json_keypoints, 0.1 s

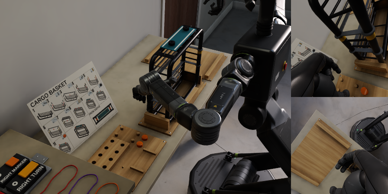R 430 -347 393, 79 8 -61, -61 -6 -79, 41, tips 15 19 124, 24 75 125, 6 75 125, -10 40 66, -21 39 60. L 369 372 205, 0 0 -100, -78 63 0, 27, tips 16 -18 124, 15 -76 125, 7 -44 74, -10 -40 66, -22 -39 60. Base. Camera -310 1408 1180, 44 -67 -60, -83 -55 0
{"right": {"points": [335.3, -356.0, 466.2, 448.4, -344.8, 417.0, 410.9, -348.5, 368.4], "thumb": [15.1, 18.5, 124.2], "index": [23.8, 74.7, 125.2], "middle": [5.8, 75.2, 125.1], "ring": [-9.6, 40.5, 65.9], "little": [-21.4, 38.7, 59.7]}, "left": {"points": [368.9, 371.7, 325.2, 350.2, 386.5, 205.3, 387.0, 356.9, 205.2], "thumb": [15.6, -17.6, 123.9], "index": [15.0, -76.1, 125.1], "middle": [6.7, -43.6, 74.1], "ring": [-9.8, -40.1, 66.1], "little": [-21.6, -38.8, 59.6]}, "base": [0.0, 0.0, 0.000]}

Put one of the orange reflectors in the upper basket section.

{"right": {"points": [335.3, -356.2, 466.1, 448.6, -344.9, 417.1, 410.6, -348.6, 367.9], "thumb": [14.8, 17.9, 124.6], "index": [23.8, 75.1, 126.0], "middle": [5.7, 75.8, 125.0], "ring": [-9.7, 40.6, 65.5], "little": [-21.2, 38.6, 59.7]}, "left": {"points": [369.4, 376.2, 266.6, 351.4, 391.7, 146.7, 386.8, 360.6, 146.6], "thumb": [16.2, -17.0, 123.9], "index": [14.9, -76.6, 125.1], "middle": [6.7, -43.6, 74.2], "ring": [-9.9, -40.2, 65.7], "little": [-21.4, -38.7, 59.6]}}
